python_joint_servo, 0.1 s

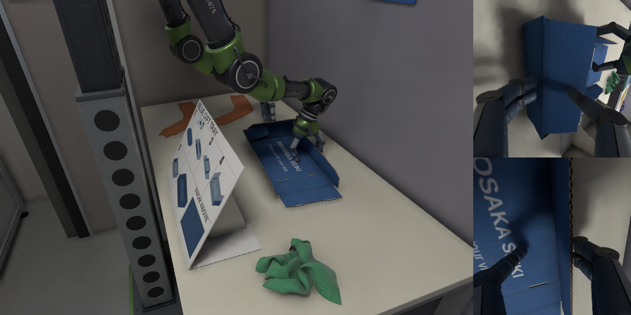R joints -15 18 56 9 -100 19, 519 -100 29, 22 -2 -97, 97 -8 22, 49, tips 0 -46 145, 12 20 146, -12 20 146. L joints 12 8 61 75 -101 62, 456 107 86, 0 -65 -76, -11 -76 65, 44, tips 0 31 145, 12 -30 146, -12 -30 147. Torso joints 795. Base. Camera -3 -937 625, 24 81 -53, 95 -30 -4
right.servo_j([-0.255, 0.316, 0.980, 0.152, -1.742, 0.331])
right.gripper.move(0.049)
right.move_thumb(0.000, -0.046, 0.145)
right.move_index(0.012, 0.020, 0.146)
right.move_middle(-0.012, 0.020, 0.146)
left.servo_j([0.215, 0.132, 1.065, 1.305, -1.771, 1.078])
left.gripper.move(0.044)
left.move_thumb(0.000, 0.031, 0.145)
left.move_index(0.012, -0.030, 0.146)
left.move_middle(-0.012, -0.030, 0.147)
torso.move(0.795)
base.move(0.000, 0.000, 0.000)

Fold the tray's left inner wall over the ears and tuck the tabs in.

right.servo_j([-0.260, 0.299, 0.985, 0.149, -1.711, 0.335])
right.gripper.move(0.034)
right.move_thumb(0.000, -0.047, 0.146)
right.move_index(0.012, 0.014, 0.144)
right.move_middle(-0.012, 0.013, 0.143)
left.servo_j([0.158, 0.102, 1.136, 1.239, -1.688, 1.143])
left.gripper.move(0.047)
left.move_thumb(0.000, 0.033, 0.146)
left.move_middle(-0.012, -0.031, 0.146)
